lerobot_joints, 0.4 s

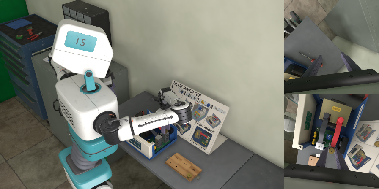R joints 100 25 -111 98 -84 72 -37, 450 -90 115, 0 0 -100, 95 31 0, 31. L joints 95 88 -96 141 -109 84 -151, 358 354 178, 32 12 -94, 39 89 24, 80. Torso joints 379. Base. Camera -339 -1123 1285, 43 69 -58, 84 -55 -4
{"right_j1.pos": 99.6, "right_j2.pos": 24.5, "right_j3.pos": -111.3, "right_j4.pos": 98.1, "right_j5.pos": -83.5, "right_j6.pos": 71.9, "right_j7.pos": -36.8, "right_grip.pos": 24, "left_j1.pos": 95.3, "left_j2.pos": 88.3, "left_j3.pos": -95.9, "left_j4.pos": 141.0, "left_j5.pos": -109.4, "left_j6.pos": 83.9, "left_j7.pos": -151.4, "left_grip.pos": 63, "t1.pos": 379.1, "forward.pos": 0.0, "left.pos": 0.0, "turn_left.pos": 0.0}

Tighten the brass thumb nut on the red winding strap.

{"right_j1.pos": 98.5, "right_j2.pos": 25.0, "right_j3.pos": -109.7, "right_j4.pos": 98.3, "right_j5.pos": -84.6, "right_j6.pos": 73.0, "right_j7.pos": -92.1, "right_grip.pos": 24, "left_j1.pos": 95.4, "left_j2.pos": 88.3, "left_j3.pos": -95.8, "left_j4.pos": 141.0, "left_j5.pos": -109.2, "left_j6.pos": 84.0, "left_j7.pos": -151.4, "left_grip.pos": 63, "t1.pos": 378.1, "forward.pos": -0.2, "left.pos": 0.0, "turn_left.pos": 0.0}
